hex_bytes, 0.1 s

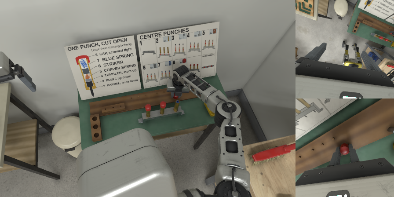R 148 996 538, 0 100 0, 100 0 -5, 26. L -367 483 270, 0 100 0, 95 0 31, 110. Base. Camera 1024, 0 89 46, 100 0 0

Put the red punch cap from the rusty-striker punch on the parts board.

800800800800800800A38800800800800800800000800800800
